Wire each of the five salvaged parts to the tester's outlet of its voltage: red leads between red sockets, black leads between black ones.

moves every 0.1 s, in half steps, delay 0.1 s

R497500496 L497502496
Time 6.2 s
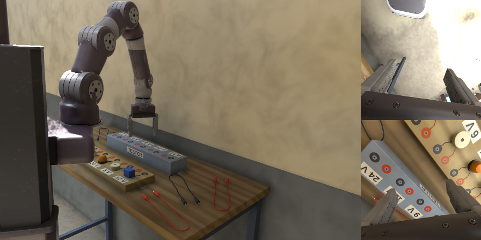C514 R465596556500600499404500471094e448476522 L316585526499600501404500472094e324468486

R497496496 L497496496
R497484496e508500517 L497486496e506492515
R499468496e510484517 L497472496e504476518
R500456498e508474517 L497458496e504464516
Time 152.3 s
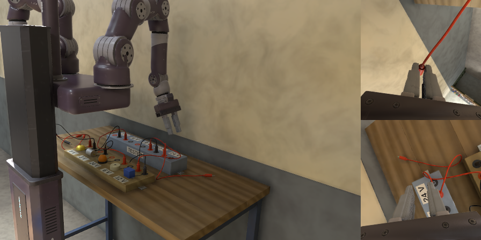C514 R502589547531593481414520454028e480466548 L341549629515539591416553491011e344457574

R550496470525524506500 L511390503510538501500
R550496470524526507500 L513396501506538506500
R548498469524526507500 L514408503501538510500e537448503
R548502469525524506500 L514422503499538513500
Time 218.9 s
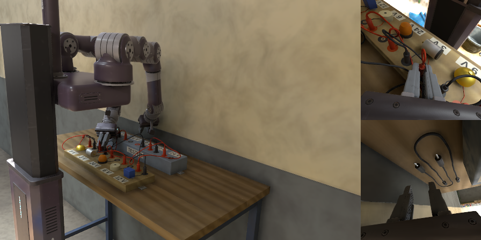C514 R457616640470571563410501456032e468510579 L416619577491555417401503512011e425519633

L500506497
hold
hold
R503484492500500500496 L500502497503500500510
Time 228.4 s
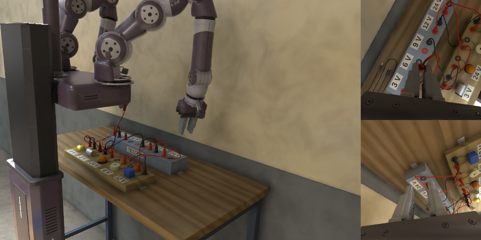C514 R508579521483593534410500456028e510457501 L442576591550586489459513410011e421461607

L509556489479484479500
L504556493479484479500
L499552496480484480500
L497540497486488486500
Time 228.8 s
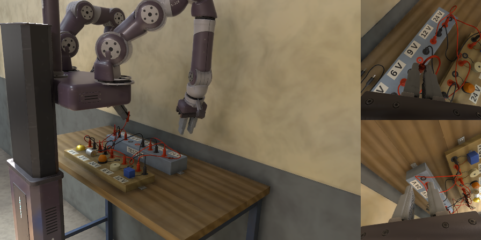C514 R508579521483593534410500455028e510457501 L444588589564575483471503404011e422483619

L496528499492494491500
L496516499
hold
hold
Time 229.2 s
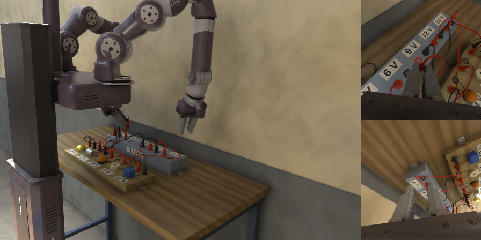C514 R508579522483593534410500456028e510457501 L444593589568571481475499403011e420490622

hold
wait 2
L499498501
hold
hold
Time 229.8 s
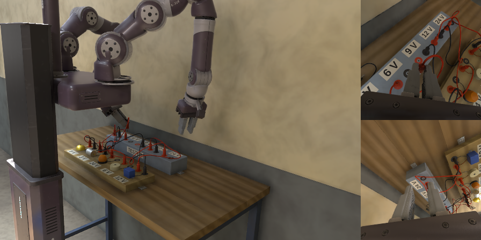C514 R508579522483593534410500455028e510457501 L444593589568571482475499403011e420490622

hold
L520498494501500499500
L541500490504498499500
L550506487
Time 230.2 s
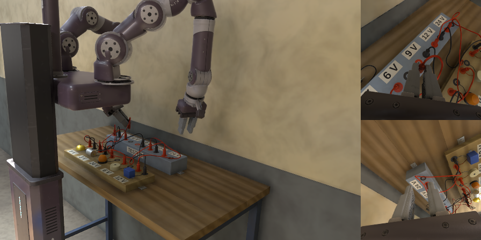C514 R508579522483593534410500456028e510457501 L447593589569571482475500403011e422489620

L545512486503500497500
L528534492
L508554497
L499554501
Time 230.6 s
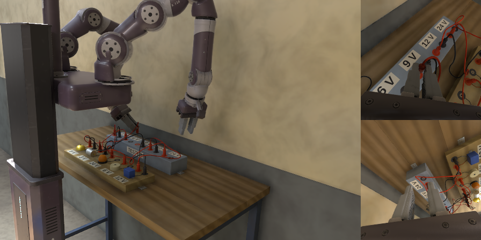C514 R508579521483593534410500456028e510457501 L456601586569570483475502403011e434496611

L496544501
L496532499
L497518497
L496508499
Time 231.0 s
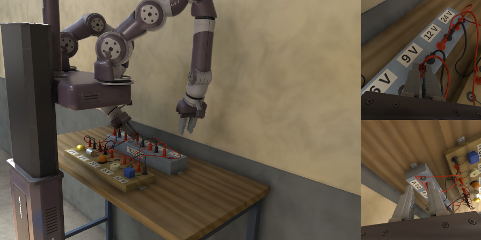C514 R508579521483593534410500455028e510457501 L456608586570570484475502403011e434504611

hold
hold
hold
L496506501
L496514501
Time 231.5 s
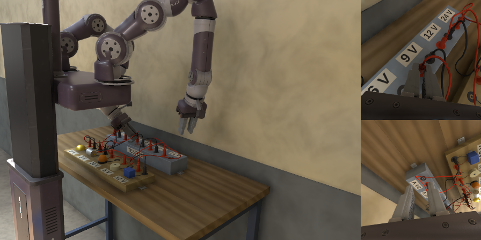C514 R508579521483593534410500456028e510457501 L456609586570570483475502403011e434504612

L497520500
L496522501
L496520501
L497516503
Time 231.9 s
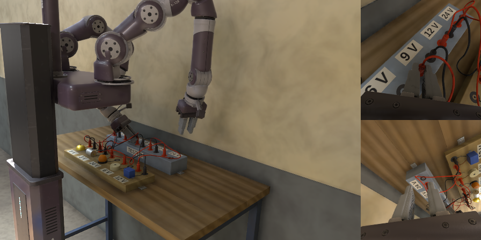C514 R508579521483593534410500455028e511457501 L456611586571569483475502403011e434508612

hold
L496514501
L496510501
L496506501
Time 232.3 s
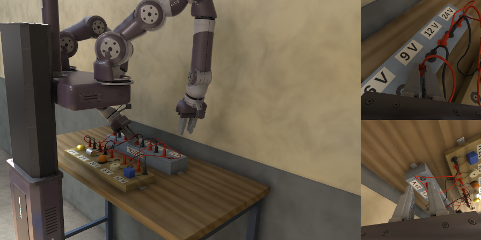C514 R508579521483593534410500456028e510457501 L456612586571568483475502403011e433508612

hold
hold
hold
L496502501501498504510
L496498501
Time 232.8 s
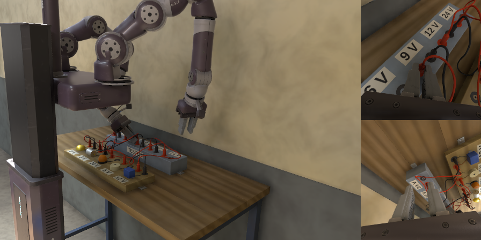C514 R508579521483593534410500455028e510457501 L456612586570569483475502403011e434508612

L489486503501500501500
L479472504500500500506
L470456507500500500500
L467446507
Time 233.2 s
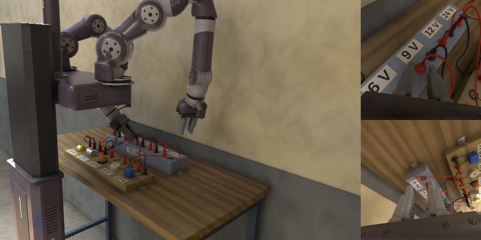C514 R508579522483593534410500455028e510457501 L454609587570570484476502403027e432505613

L475452511501502501500
L486462517504504507500
L490464530508506517500
L487458544514510525500
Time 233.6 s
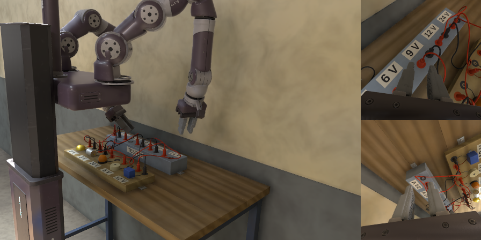C514 R508579522483593534410500456028e510457501 L449598590566573484474503404027e427489617

L479458561516512530500
L473464575517512531500
L470476586517512531500
L469488593517512531500
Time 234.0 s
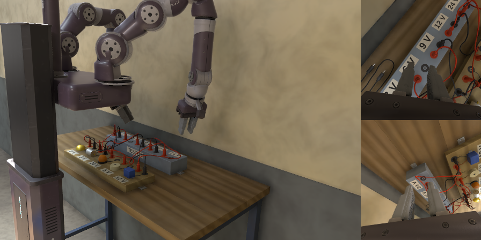C514 R508579521483593534410500455028e510457501 L445591602550586488466507406027e422473617

L469496596518512533500
L469502596518512533500
L470510595518512533500
L469520596518512533500
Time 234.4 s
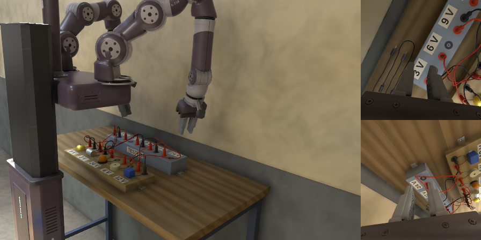C514 R508579522483593534410500455028e510457501 L439590621529596496455509411027e418465620

L470528598518512533500
L470536598520512531500
L473546592520512531500
L474550585518512533500
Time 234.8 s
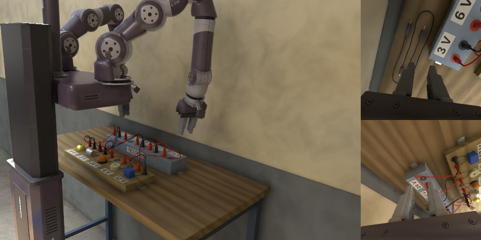C514 R508579522483593534410500456028e510457501 L432597644503600508444509417027e421474627

L479552575518512533500
L483552565520512531500
L489550551520512531500
L491546540520512531500
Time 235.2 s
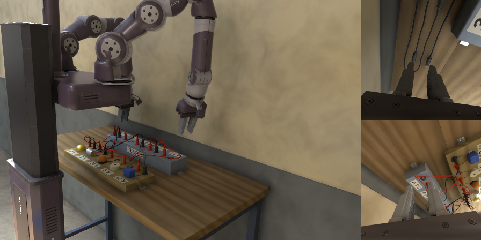C514 R508579522483593534410500456028e510457501 L427609659482596521436504424027e426489629

L494538525516510524500
L496526516513506516500
L499514507507504507500
hold
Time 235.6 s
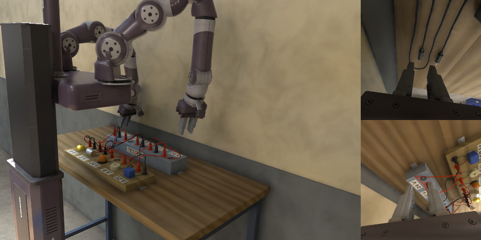C514 R508579522483593534410500456028e510457501 L426616664469590530431501427027e429498628

hold
hold
L494514503510498510493
L490530507520498520500
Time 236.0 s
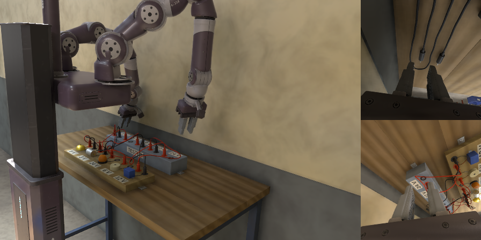C514 R508579521483593534410500455028e510457501 L426616664468589532431501428025e431502627

L492540508524498524500
L493540507524498524500
L494534503520500520500
L493524501514500514500
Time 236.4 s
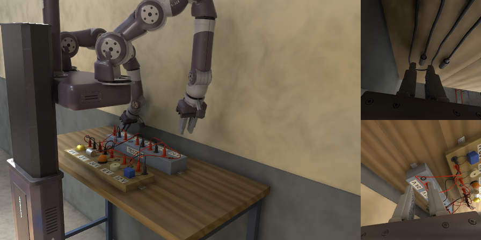C514 R508579522483593534410500455028e510457501 L425625666452576545432501427020e435518622

L494518500508500509500
L497512500
L499506499
hold
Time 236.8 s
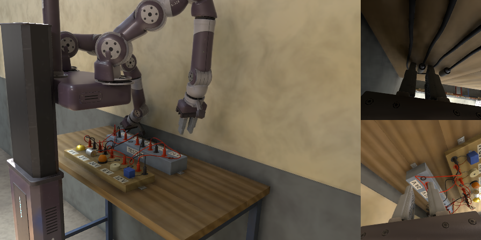C514 R508579521483593534410500455028e510457501 L424628666448570549432501427021e436523620

hold
L497504500499500499479
hold
L499504501
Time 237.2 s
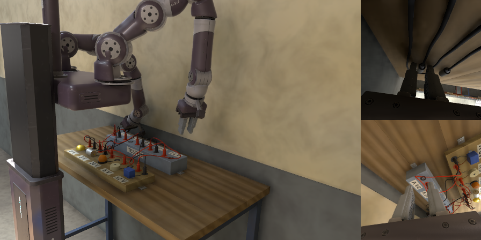C514 R508579521483593534410500455028e510457501 L424628666448570549432501427011e436523620

hold
hold
hold
L499492501
L499476501499502499500
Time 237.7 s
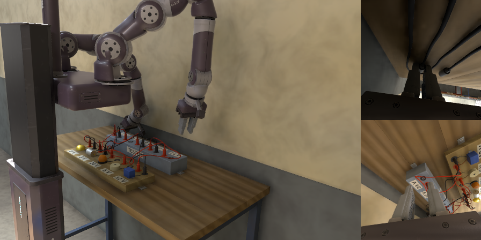C514 R508579521483593534410500455028e510457501 L425628666448570549432501427011e436523620

L499456499494512506500
L499442496487522513500
L503432492484528516500
L504426487483528517500
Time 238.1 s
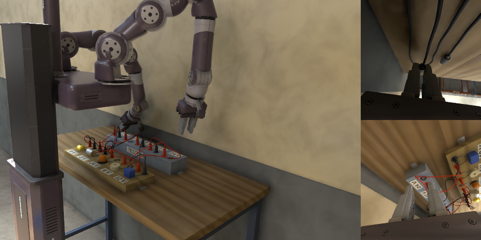C514 R508579522483593534410500455028e510457501 L425618666451571550424493436011e437510620

L506424483483530517500
L509426477483530517500
L511430475483530517500
L511434472484530518500
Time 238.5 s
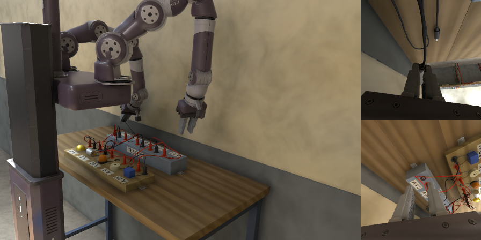C514 R508579522483593534410500455028e510457501 L427602662454571553413476456011e438493617

L510444470484530518500
L510454470483530520500
L510466470483530520500
L510476470484530518500
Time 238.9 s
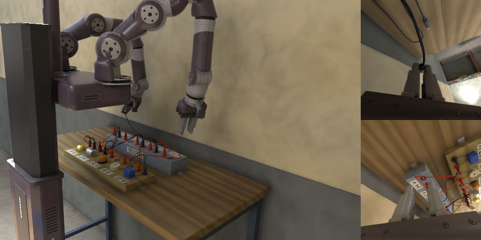C514 R508579521483593534410500455028e510457501 L430591655457572555410460481011e440483611

L511486469486530517500
L511496469487530518500
L511500469487530518500
L510502467486532520500
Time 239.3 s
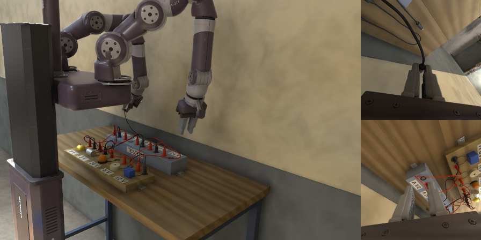C514 R508579521483593534410500455028e510457501 L433589648460572557415447506011e443481606

L510502467484532518500
L509502469487530518500
L509502469487530518500
L510502467487530518500
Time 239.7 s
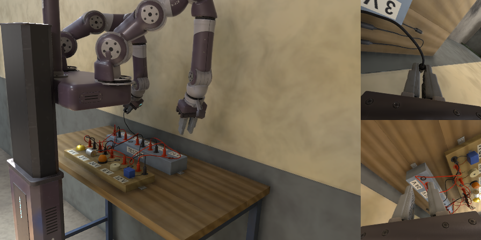C514 R508579521483593534410500455028e510457501 L436589642463572559426439528011e445480602

L510500467487530518500
L509502466487530521500
L509502466489530520500
L509502466489530520500
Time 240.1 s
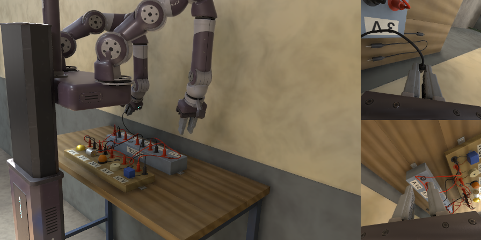C514 R508579521483593534410500455028e510457501 L438590634466572560448432551011e448481594

L509502466489530520500
L509502466489530520500
L509502466489530520500
L507502467489530520500
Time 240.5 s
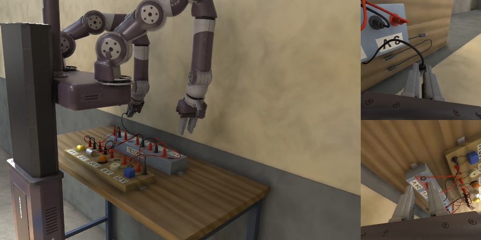C514 R508579521483593534410500455028e510457501 L441591626469572562472431566011e451481587

L506502466490532521500
L506502466490532521500
L506502466490530521500
L506502466490530521500
